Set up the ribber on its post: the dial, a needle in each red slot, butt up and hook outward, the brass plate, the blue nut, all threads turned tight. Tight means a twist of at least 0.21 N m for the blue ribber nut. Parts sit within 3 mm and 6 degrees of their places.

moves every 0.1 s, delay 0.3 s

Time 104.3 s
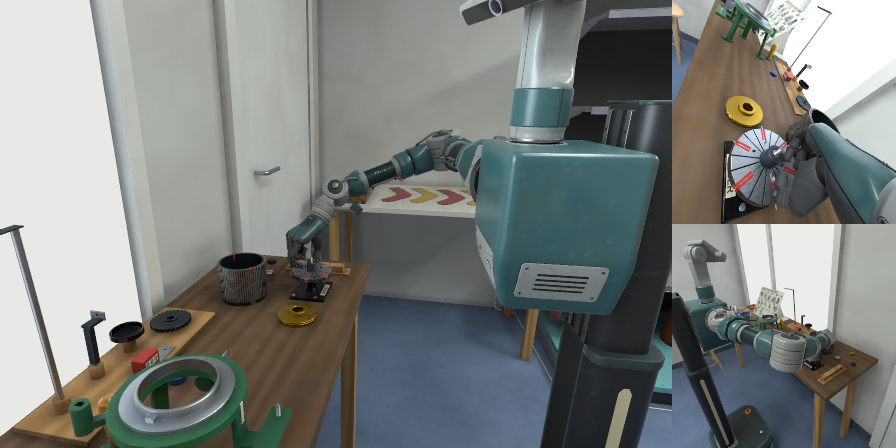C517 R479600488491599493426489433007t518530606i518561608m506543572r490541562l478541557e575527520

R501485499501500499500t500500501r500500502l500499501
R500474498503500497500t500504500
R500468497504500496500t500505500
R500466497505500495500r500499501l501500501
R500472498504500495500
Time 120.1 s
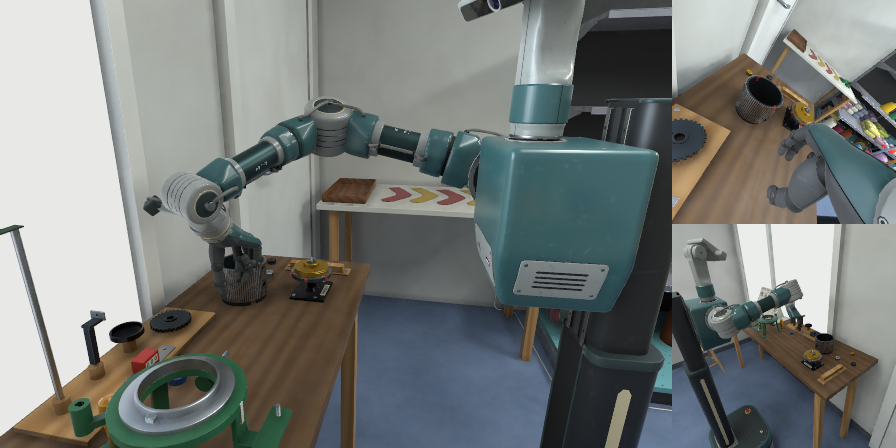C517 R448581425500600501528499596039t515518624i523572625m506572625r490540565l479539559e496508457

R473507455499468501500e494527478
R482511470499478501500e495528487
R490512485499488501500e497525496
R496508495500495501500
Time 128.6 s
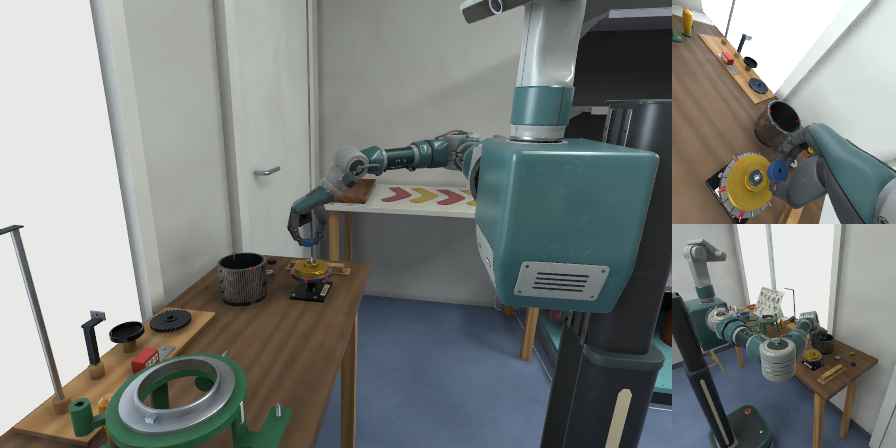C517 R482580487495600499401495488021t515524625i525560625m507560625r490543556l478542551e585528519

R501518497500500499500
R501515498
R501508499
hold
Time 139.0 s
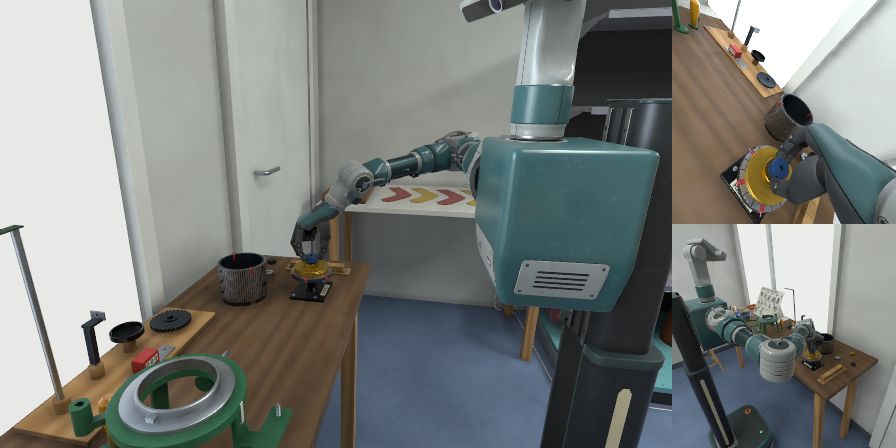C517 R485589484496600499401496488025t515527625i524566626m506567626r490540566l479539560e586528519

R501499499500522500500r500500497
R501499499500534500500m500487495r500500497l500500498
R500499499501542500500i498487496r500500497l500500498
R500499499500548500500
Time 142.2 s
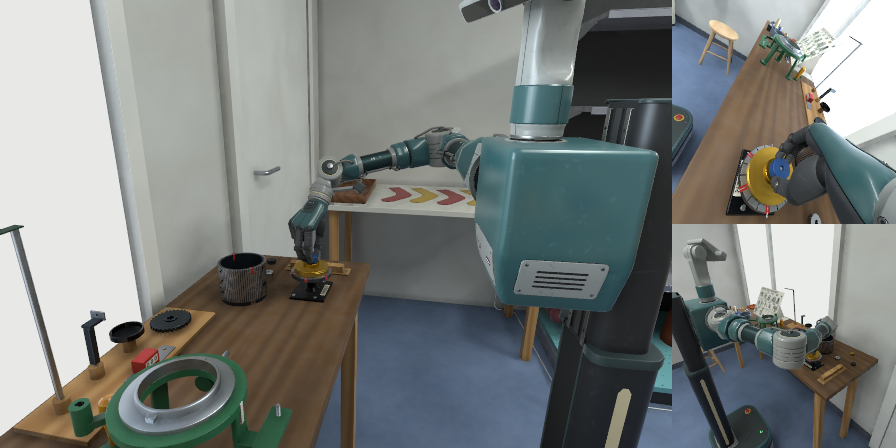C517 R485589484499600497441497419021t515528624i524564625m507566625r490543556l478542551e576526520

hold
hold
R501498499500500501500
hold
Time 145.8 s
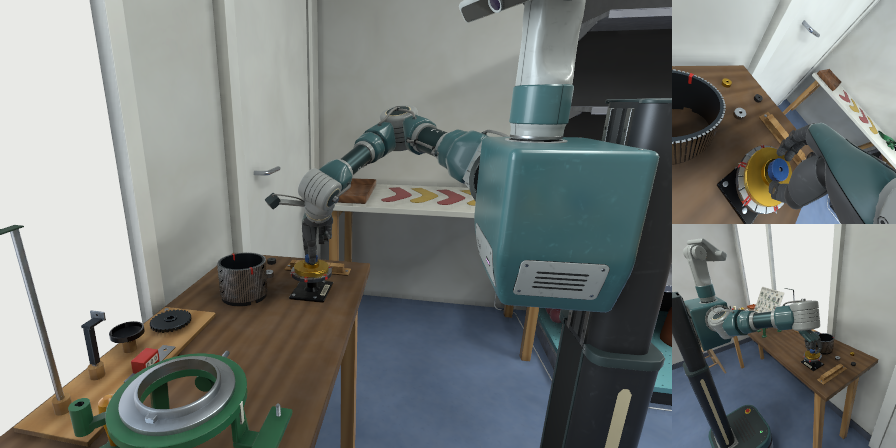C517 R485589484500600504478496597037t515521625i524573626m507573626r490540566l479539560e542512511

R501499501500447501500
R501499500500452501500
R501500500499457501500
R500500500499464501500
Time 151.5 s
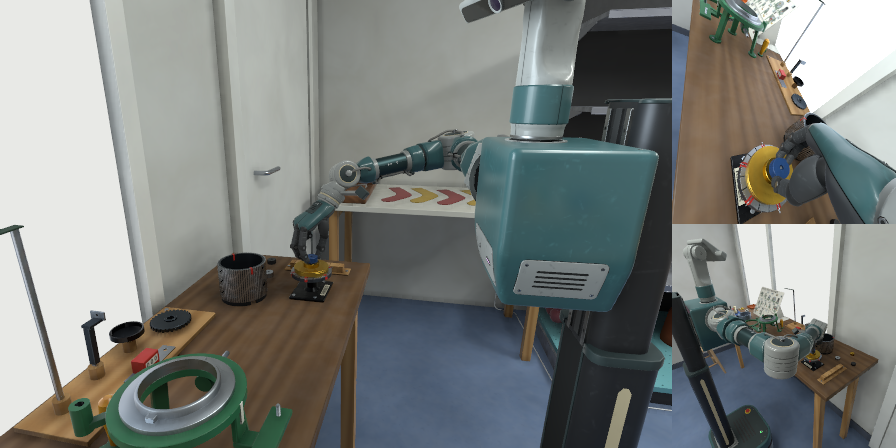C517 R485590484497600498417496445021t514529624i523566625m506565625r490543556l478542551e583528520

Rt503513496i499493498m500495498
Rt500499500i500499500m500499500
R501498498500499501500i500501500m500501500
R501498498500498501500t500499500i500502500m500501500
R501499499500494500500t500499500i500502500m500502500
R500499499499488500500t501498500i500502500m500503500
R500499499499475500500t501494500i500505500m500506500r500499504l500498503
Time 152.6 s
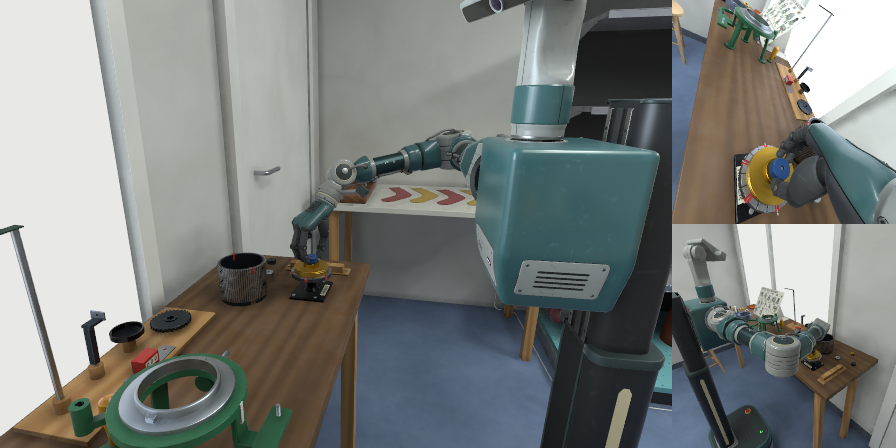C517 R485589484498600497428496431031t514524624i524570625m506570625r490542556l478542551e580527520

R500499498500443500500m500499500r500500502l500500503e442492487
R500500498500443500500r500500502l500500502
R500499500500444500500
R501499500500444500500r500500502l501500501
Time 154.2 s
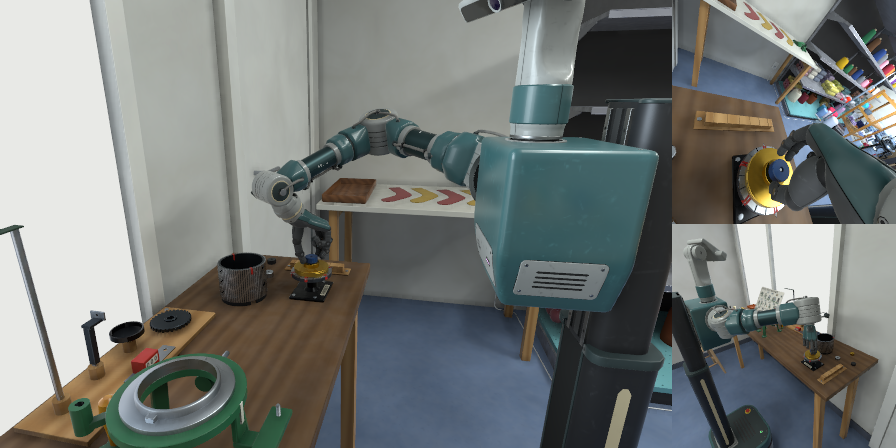C517 R485589484503600503569495572037t514520624i524573625m506573625r490541566l478539560e529514504

R501500498500444501500e548513525
R501500499500444500500e558524526
R501500499500444500500e568530524
R501499500500445501500
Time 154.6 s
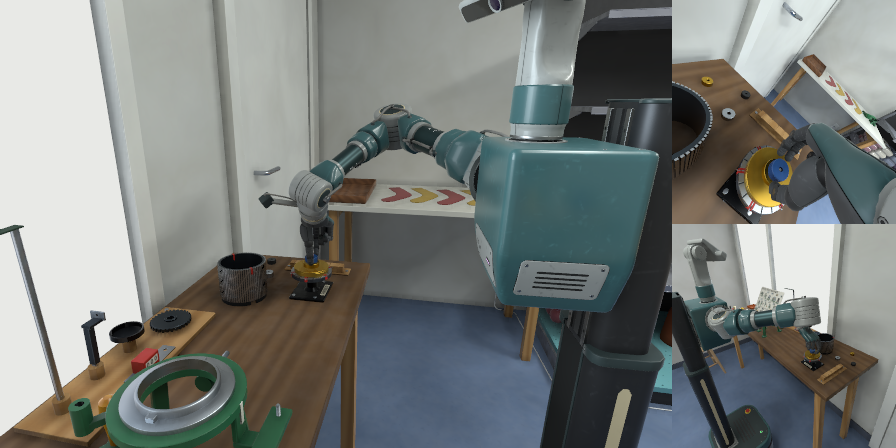C517 R485589484500600504496496600037t514520624i524573625m506573625r490541566l478539560e540511510

R501499500500446501500
R501499500500449501500
R500499500499455501500
R500499500499460501500
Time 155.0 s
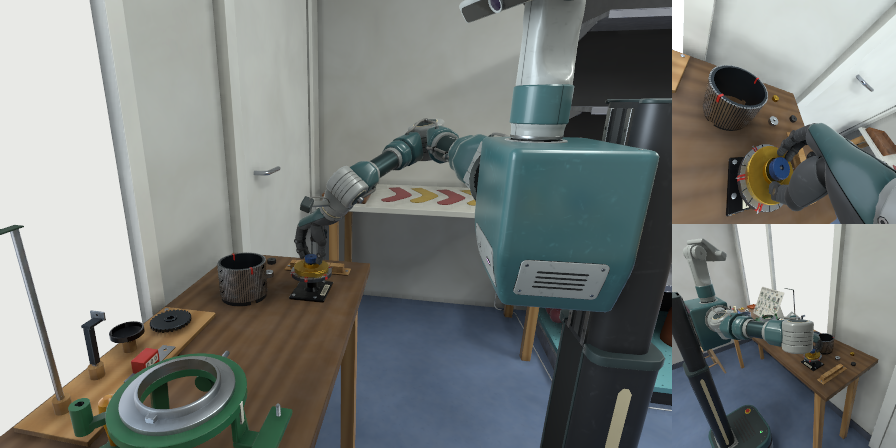C517 R485590484498600503425497566037t514520624i524573625m506573625r490541566l478539560e566522519

R499499501499470501500
R500499501499481501500
R500499500500491501500
hold
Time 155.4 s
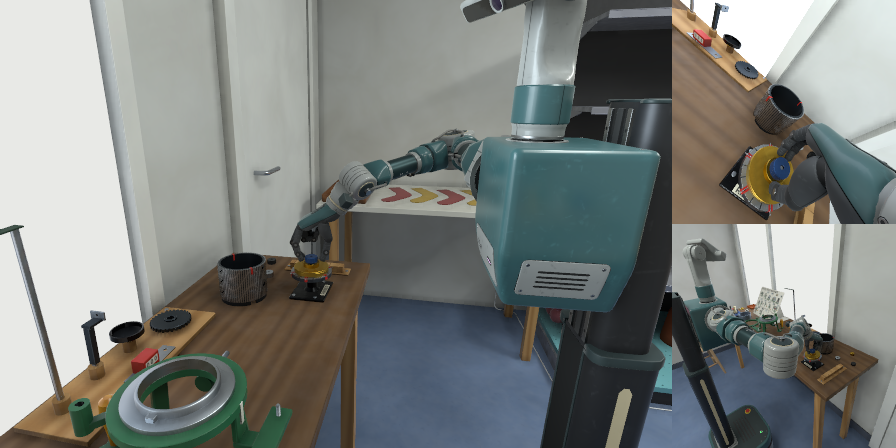C517 R485589483497600501400497505037t514520624i524573625m506573625r490541566l478539560e584528519

hold
hold
hold
hold
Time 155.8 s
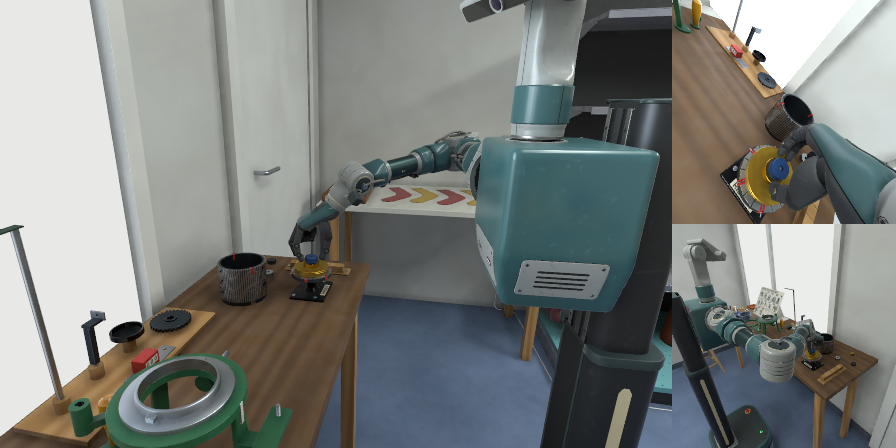C517 R485589484495600500401495487037t514520624i524573625m506573625r490541566l478539560e586528519

hold
R502500498
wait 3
Rt501503500i500497500m500497500
R500499499500500499500t501505500i500495500m500495500
Ri500495500m500495500
R500499499500501500500t500504500i500495500m500495500
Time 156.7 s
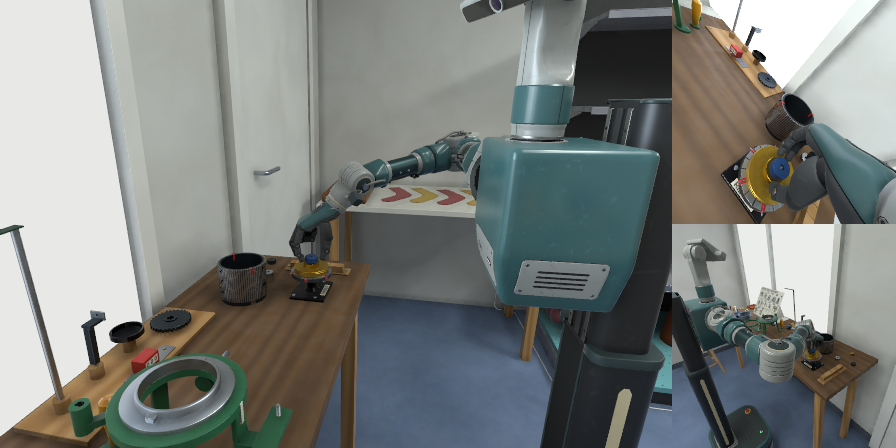C517 R485590484495600500401495487037t514521624i524573625m506573625r490541566l478539560e586529519

Rt500504500i500495500m500495500
Ri500495500m500494500
R501500498500501500500i500498499m500497499
R501500499500502500500t501512497i499494498m500493497r500500497l501501498
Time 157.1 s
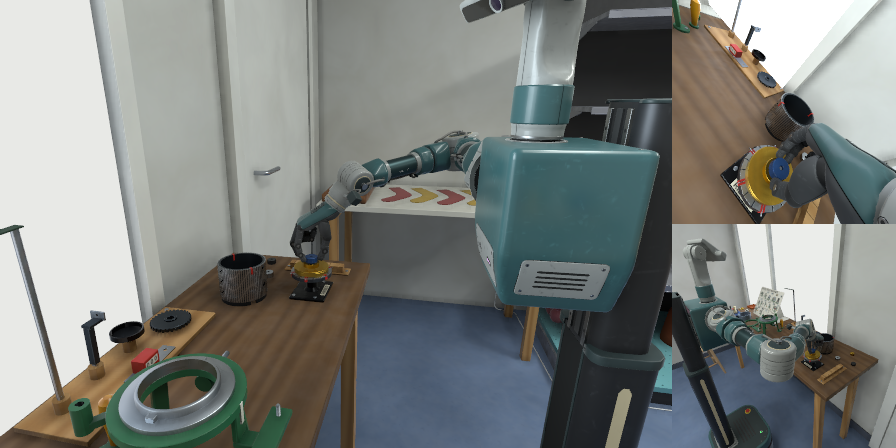C517 R485589484496600500401496488026t515526624i524567626m506567626r490541566l478539560e585528519

R502500499500505500500t502522493i498490497m500489495l501500497
R502500499500511500500t503525491i498488496m499488494r500500497l501500497
R501500498500523499500t502525491i498487496m499486494r500500497l501500497
R501499499500533499500t502524492i498486496r500500497
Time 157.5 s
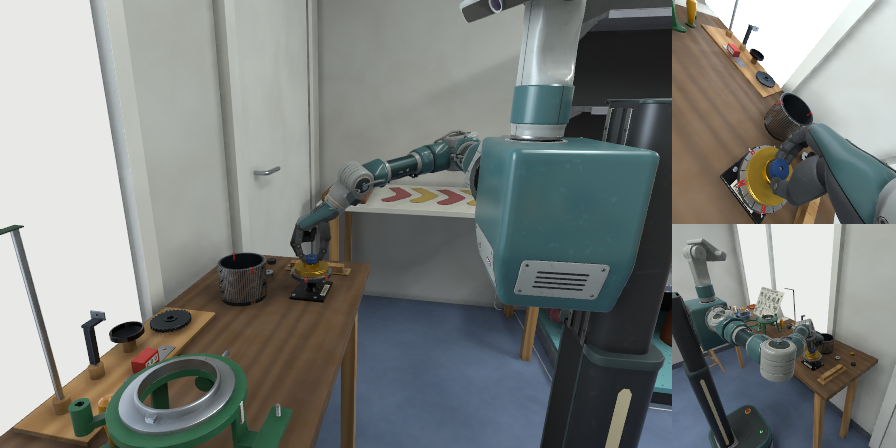C517 R485589484496600499401496490023t515527624i524565625m506566626r490541565l479539559e585528519

R500499499500542500500t502523492r500500497l500500498
R500499499501548500500r500500497l500500498
R500499499501553500500e443493496
R500500499501555500500i498487496r500501497l500501498
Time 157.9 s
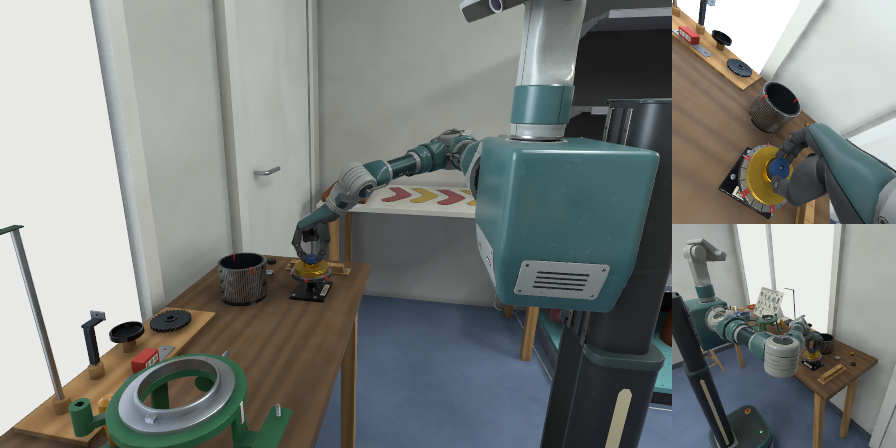C517 R485590484497600500403497526022t516529624i524565625m506566625r490540561l479539555e582527520

R500500499500557500500e437491486
R501499500500557499500
R501499499501557499500m500487495r500501498l500501499e448490480
R501500499501557498500e453482477
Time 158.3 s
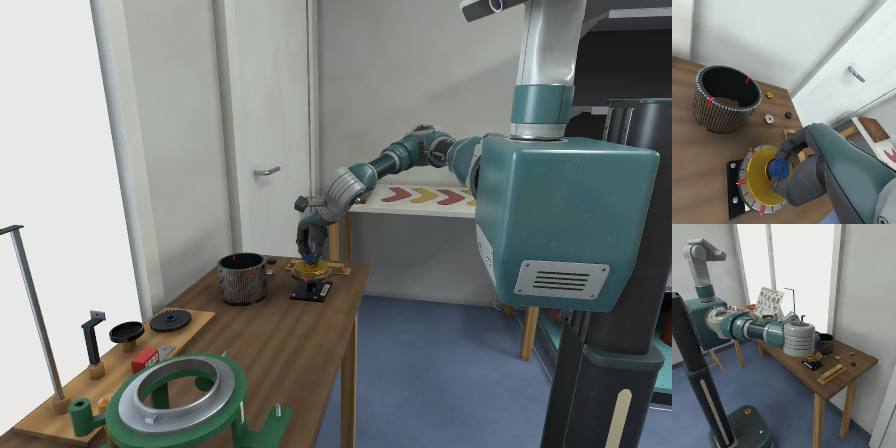C517 R485590484498600503447496585021t515528624i524564625m506565625r490541558l479540553e560524518

R501499499500557499500e461476476
R501499500500557499500t502525491r500501499l500501499e471483480
R501499500501557500500
R501499499501557500500
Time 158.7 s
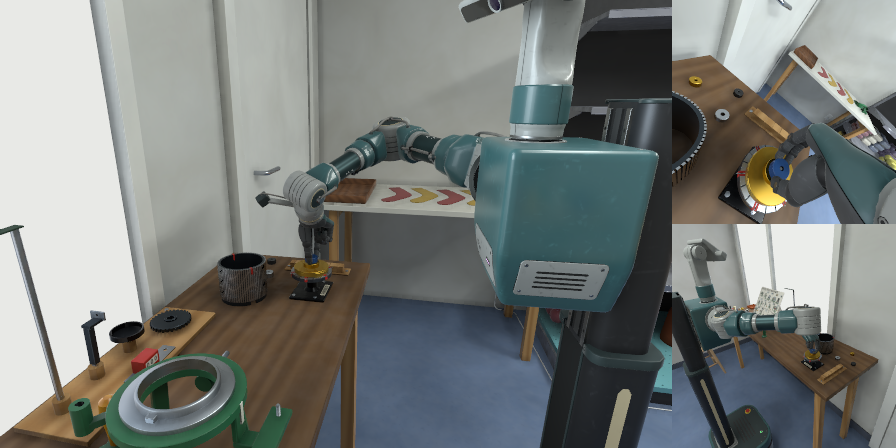C517 R485589484502600504526496597022t515528624i524564625m506565625r490542556l478541552e537519510

R502499499500556500500
R502499499499556500500
R502499499500556500500
R502499499500556500500
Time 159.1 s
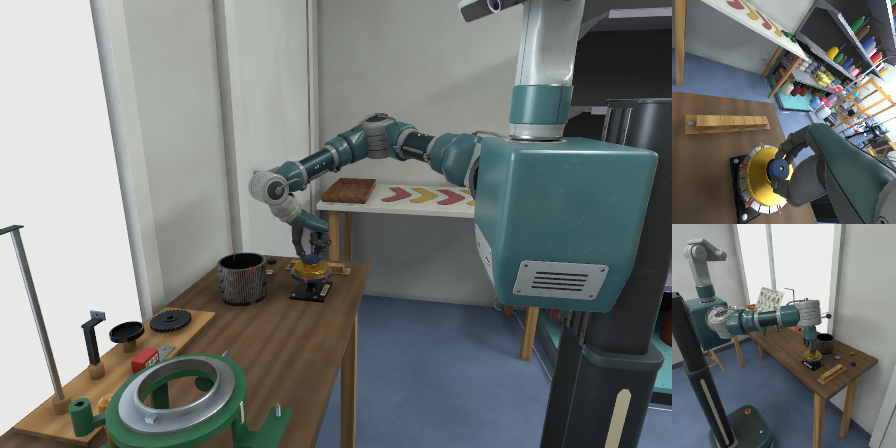C517 R484589484504600502588495547022t515528624i524564625m506565625r490543556l478542551e528516504

R502499499500556500500
R502499499500556500500
R502499498500557500500e534504518
R502499498500557500500t504525491
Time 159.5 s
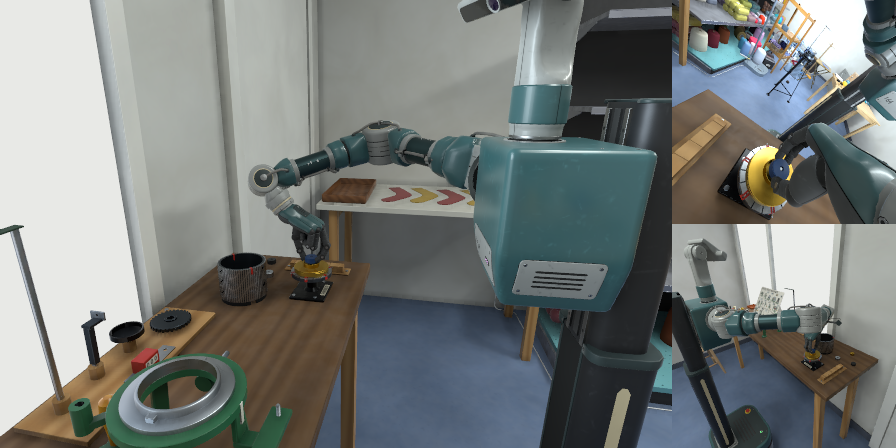C517 R485589484504600499595495469022t515528624i524564625m506565625r490543556l478542551e531521506

R502499498500556500500
R502499498500556501500
R502499498500557501500
R502499499501557501500
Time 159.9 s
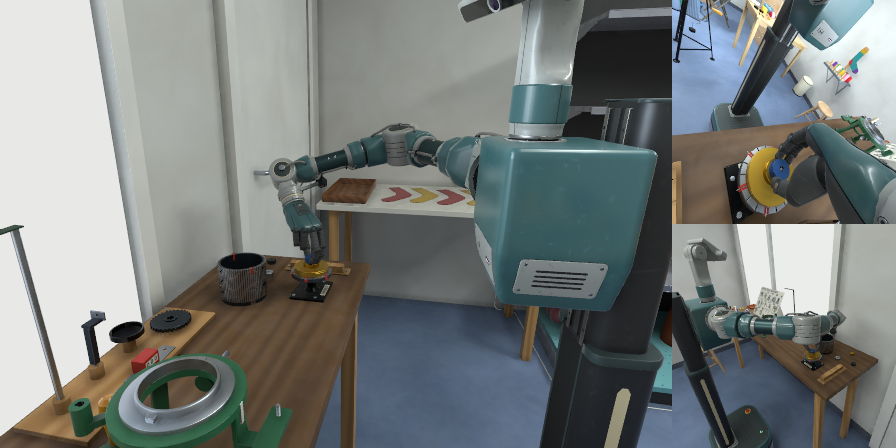C517 R485590484503600496542495409022t514528624i524564625m506565625r490543556l478542551e544523513

R502499499501555501500
R502499498500550501500
R502499498500544501500
R501499498501533501500
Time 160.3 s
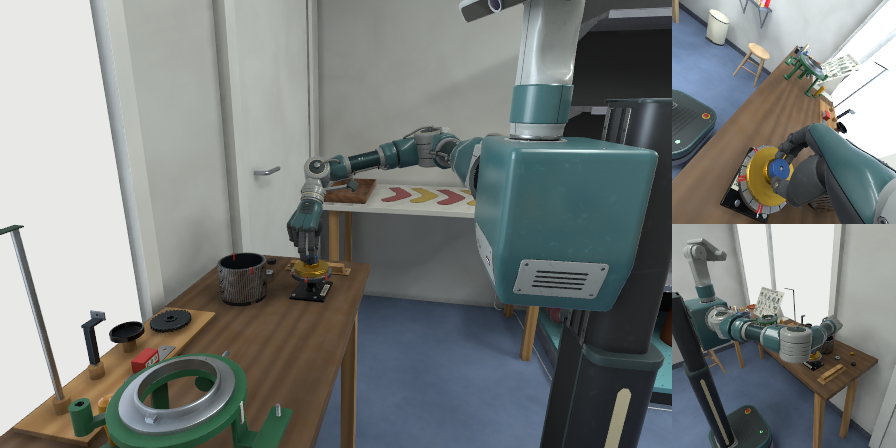C517 R485590484500600496463496407021t515528624i524564625m506565625r490543556l478542551e566525519

R501498498501521501500
R501498498501511501500
Rt505525491
hold
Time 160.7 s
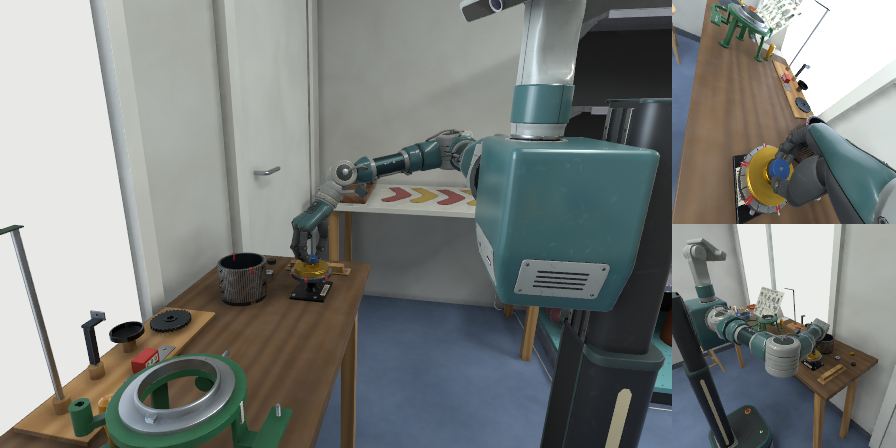C517 R485590484498600497419496441021t515528624i524564625m506565625r490543556l478542551e581527520

hold
Rt502514496i498493498m500492497
R501499498500499501500t500501500i500499500m500499500
Rt500499500i500501500m500501500
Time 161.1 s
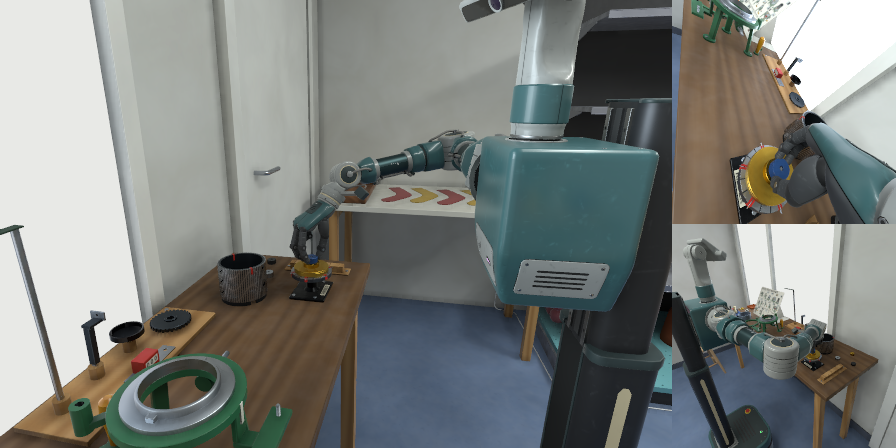C517 R485590484497600497416496446021t516528624i524564625m506565625r490543556l478542551e583528519

R502499499500498500500t500499500i500502500m500502500
R501499499500494500500t500499500i500502500m500502500
R501499499500487500500t500498500i500502500m500502500
R501500499500474500500t500494500i500506500m500506500r500498502l500499501
R501500499500462500500t500495500m500505500r500498506l501498505
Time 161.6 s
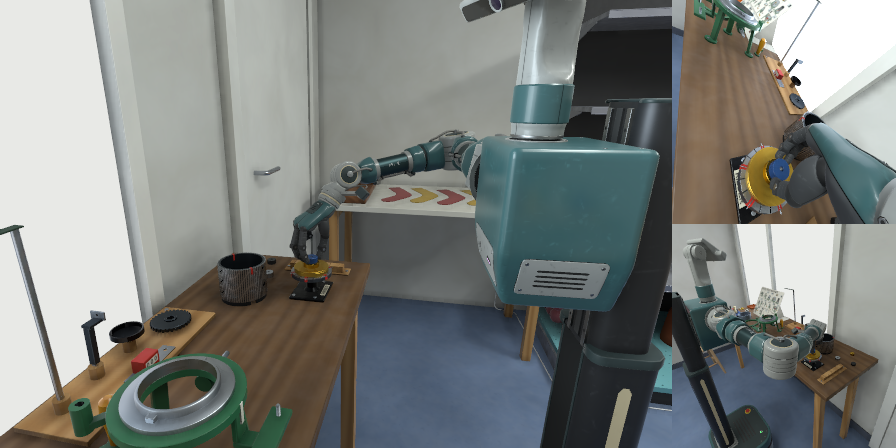C517 R485590484497600497417495445026t515526624i524566626m506567626r490543556l478542551e583528519

R500500499500452500500t500497500m500503499r500499505l500499504
R500499499500446500500r500499503l501498504
R500499498500442500500i499501500r500500502l501498503
R500499498500441501500r500500502l501499503e441488486
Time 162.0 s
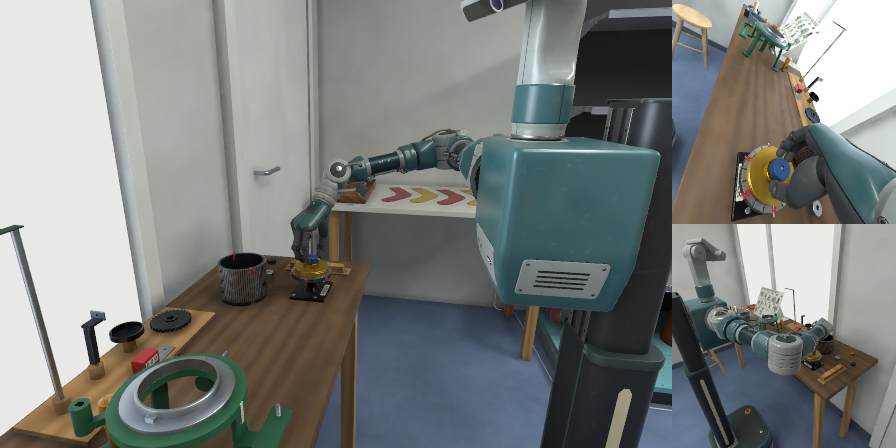C517 R485590484498600496440496420035t515521624i524571626m507573626r490541558l478541552e576527520

R500499498500442500500r500500502
R500498499500442500500r500500502l500500502
R501501499501441500500r500500502e454495479
R501500500501441500500r500500502l500500501
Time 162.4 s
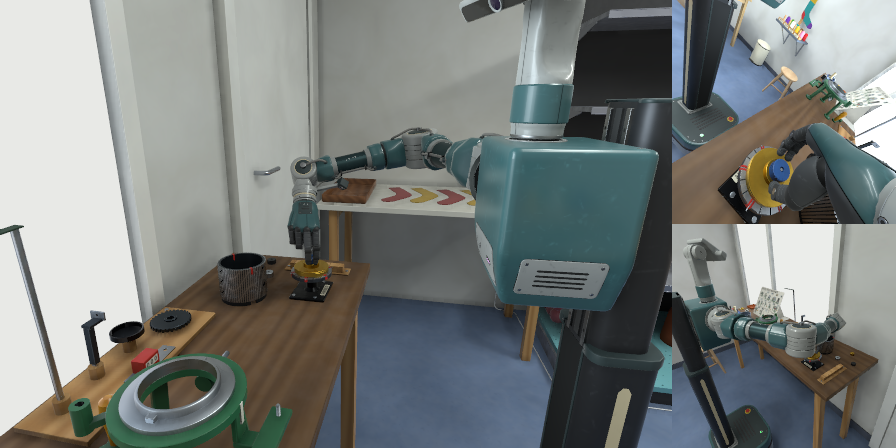C517 R485590483501600495516495401037t515521624i524573626m507573625r490540562l479539557e555525517

R501499500501442500500r500500502
R501499500501442500500e475493484
R501500499501441501500e481485486
R501499499501441501500
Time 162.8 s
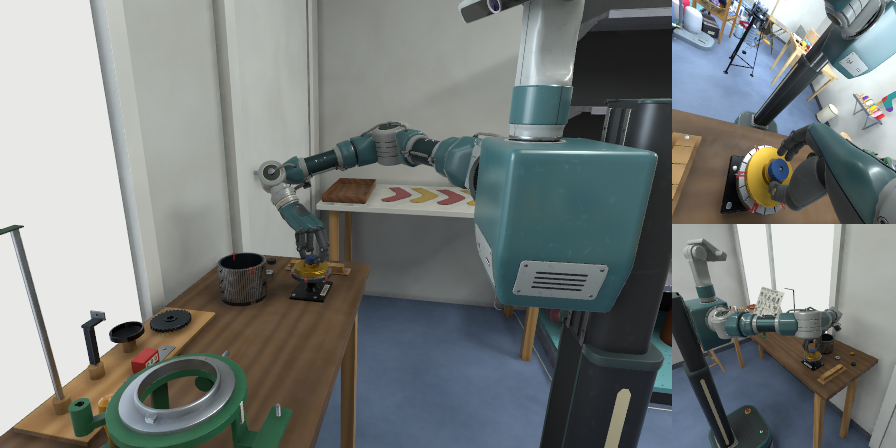C517 R485590483504600497584495446037t515521624i523573626m507573625r490540565l479539559e536522509

R501499500501442501500e496486495
R501500500501442500500
R501500499500442500500
R501500498500442500500e516491509
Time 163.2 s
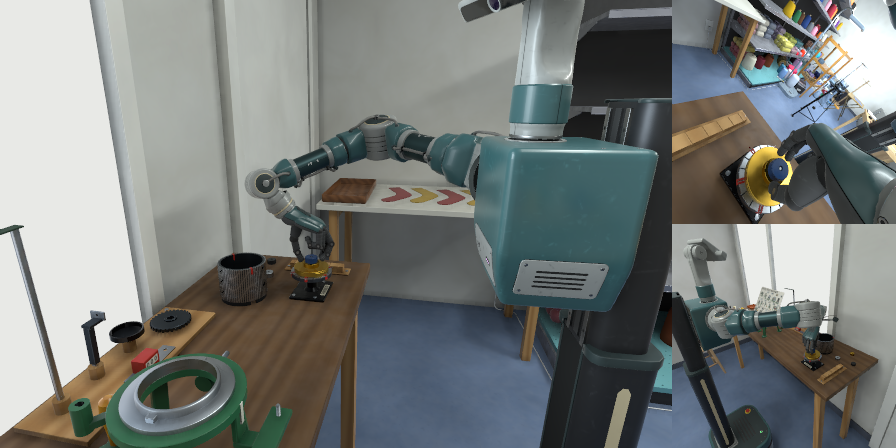C517 R485589483504600500596496526037t515521624i523573626m507573625r490540566l479539559e528517504

R501499499500442500500
R501499499500443501500
R501499499500443501500e544507523
R501500498500442501500e555519526
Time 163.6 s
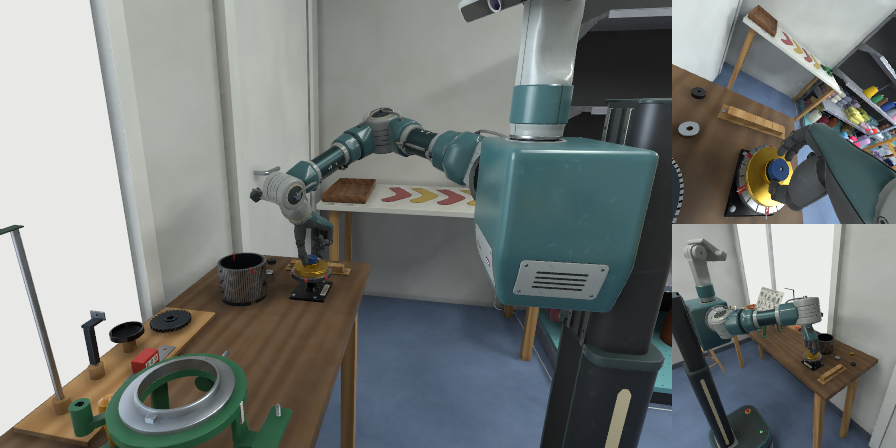C517 R485590484502600503545496589037t515521624i523573626m507573625r490540566l479539559e532513506

R501500498500442500500
R501500499500442500500e573531521
R501499500500445501500
R502499501500449501500
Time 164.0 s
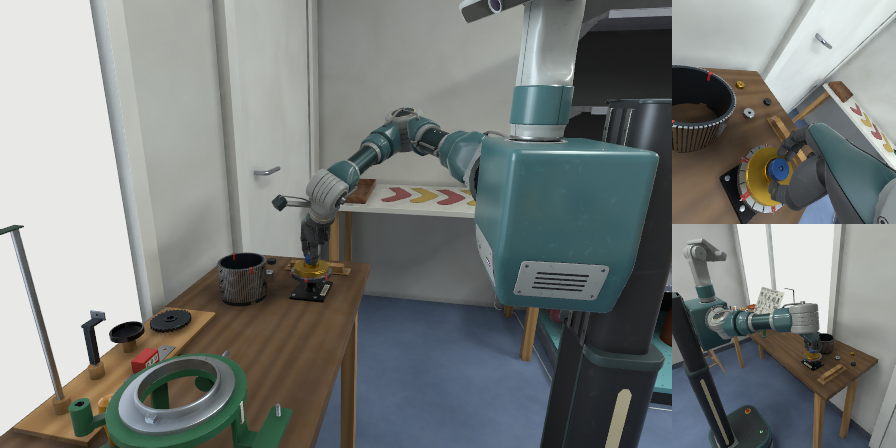C517 R485590483499600503464496593037t515521624i523573626m507573625r490540566l479539559e549515514

R500498500499456502500
R499499500499469502500
R499499501499482501500
hold
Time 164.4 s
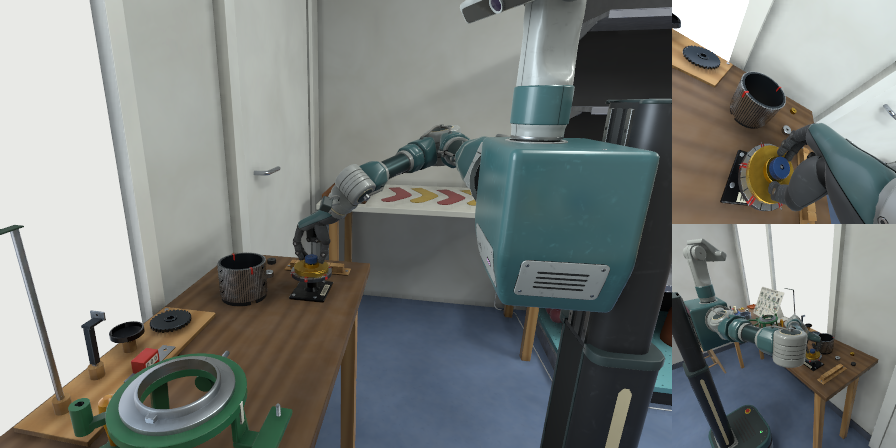C517 R485590483498600502408497540037t515521624i523573626m507573625r490540566l479539559e576525520

R501500500500498500500
hold
hold
hold
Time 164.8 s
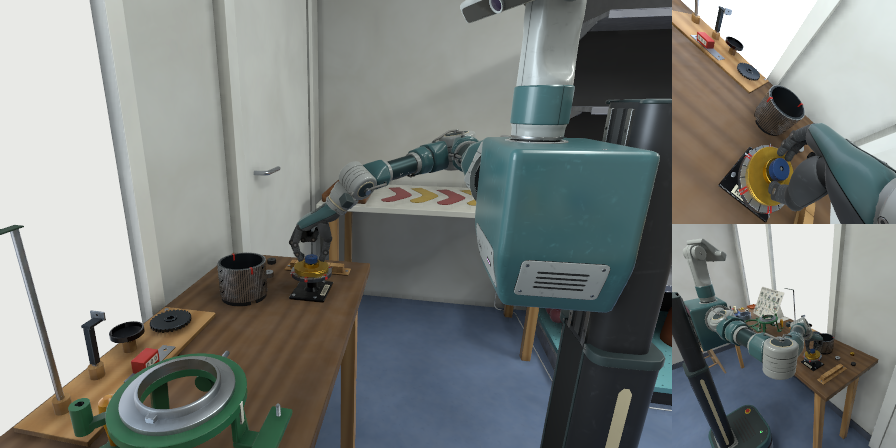C517 R485590483496600500400496509037t515521624i523573626m507573625r490540566l479539559e583528519

R501499499500501500500t500504500i500495500m500496500
Rt500505500i500494500
Ri500494500m500496500
R501500499500501500500t500504500i500494500m500496500
Rt500504500i500494499m500496500
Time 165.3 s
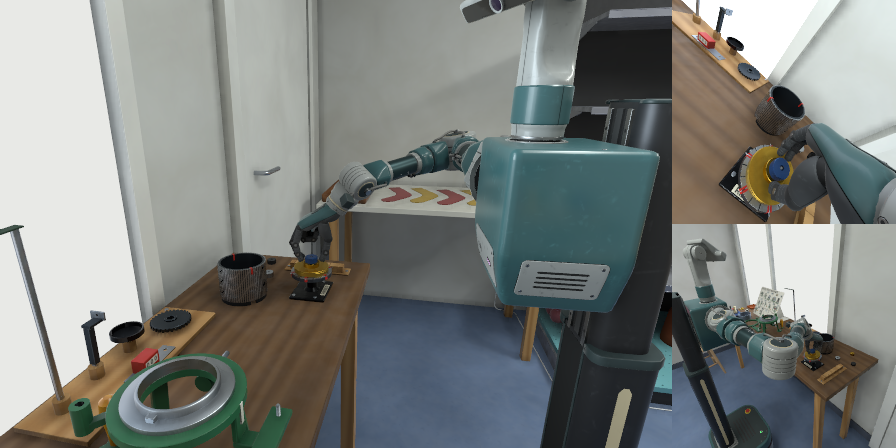C517 R485590483496600500400496509036t515521624i523572626m507572625r490540566l479539559e584528519

Ri500499499m500496500
R501499499500501500500i500496499m500499499
R501499499500502500500t501512497i499491498m499495498r500500498l500501498
R501499499500505500500t502521493i498487496m499490496r500500497l501500497
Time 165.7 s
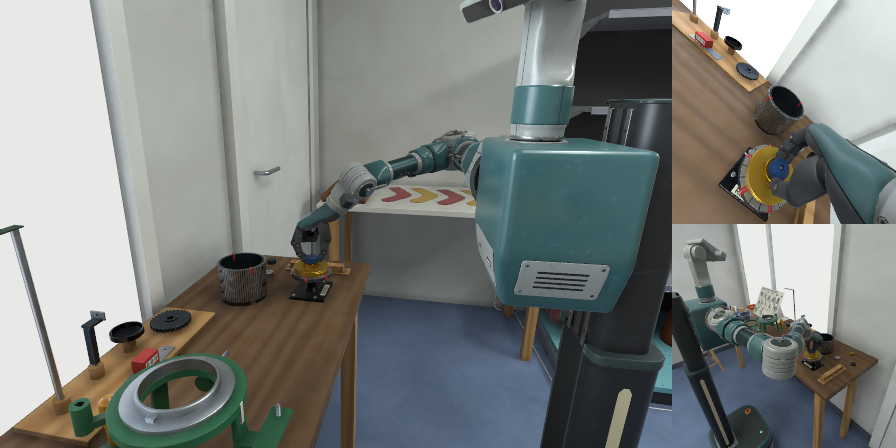C517 R485590483496600500401496510025t515526624i524566626m507567625r490540566l479539559e583528519

R501500499500512500500t501517495i498489497m500492497l501501497
R501500499500526500500i498489497m500491497r500500497l501501497
R501499499500540500500r500500497
R500500499500550500500t502517495i498488497l500500498
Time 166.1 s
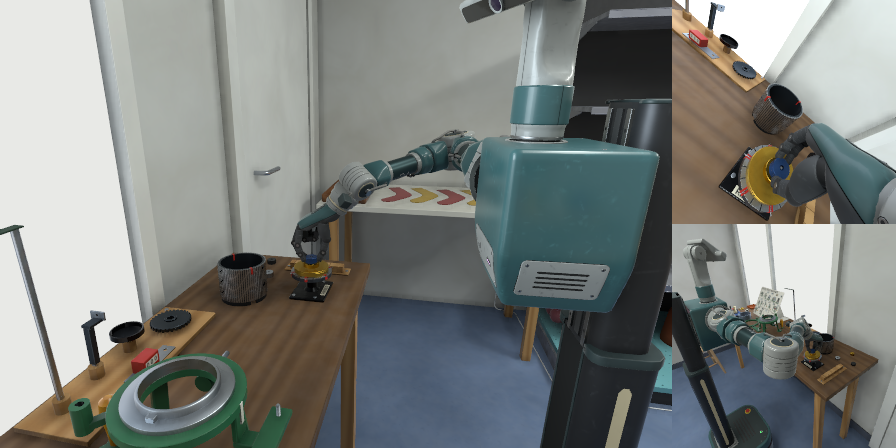C517 R485590483496600500401496516022t515529624i524565625m506566625r490540564l479539557e583528519

R500500499500555500500t502520493i498487496m499489496r500500497l500500498
R501499500500557499500t502523492i498486496m499489496l500500498
R501499500501557499500t502524492m500489496r499500497l500501498e437488482
R501499500501557499500t502523492i498487496m500490496r499501498l500501498
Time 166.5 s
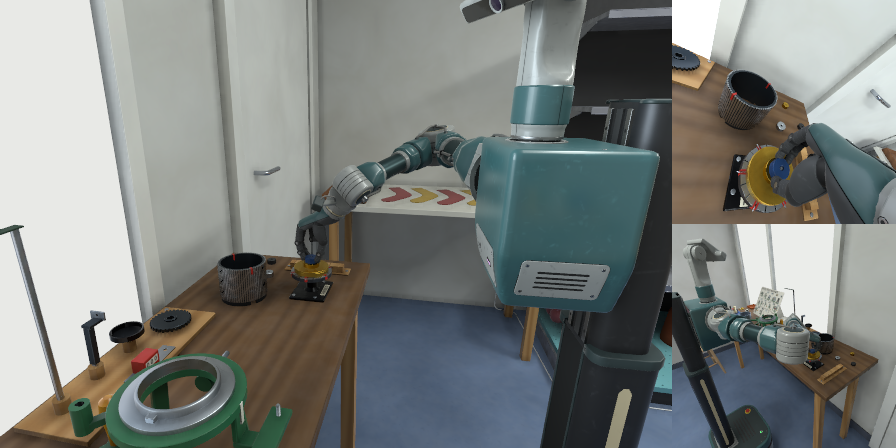C517 R485590483497600502427496568022t515528624i524565626m506566625r491540561l479540554e569524519

R501499500501557499500t502520494i498489497m500492497r500501498e451490477
R502500500500557499500l500501499e460483477
R502499500500557499500t503523492i498488496m499490496r500501499e469485480
R502499500500557499500t503525491i498487496m499489496e476490483
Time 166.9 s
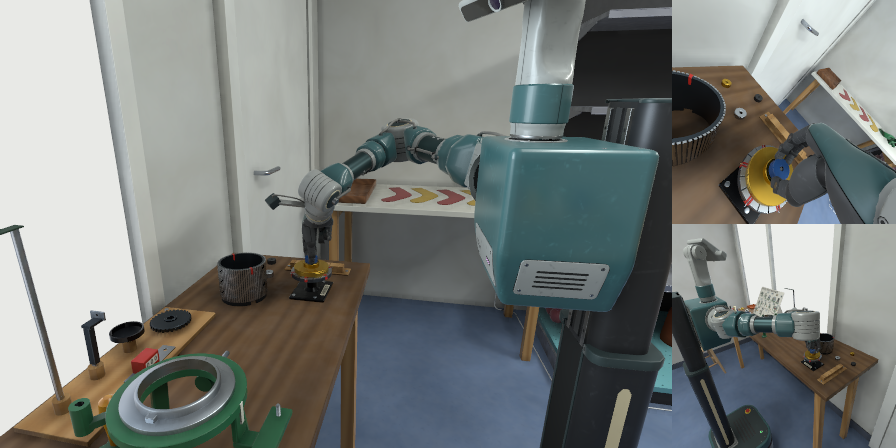C517 R484590484500600504499496600021t515528624i524564626m506565625r490541558l479541552e544520513

R502499500500557499500r499501499e483497488
R502499499500557500500t503526491m500490496r500501499
R502499499500557500500e500507501
R502499499500556500500
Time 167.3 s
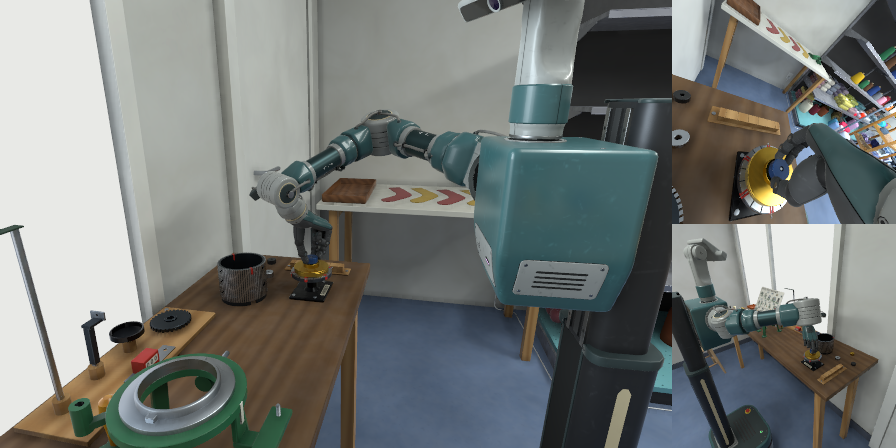C517 R484589484503600503572496569021t515527624i525563626m506565625r490542557l478542551e530515505

R502499499500554500500
R502499499499541500500
R502499498499526500500t509525491m499488495r499501500
R502499497500513501500t513525491
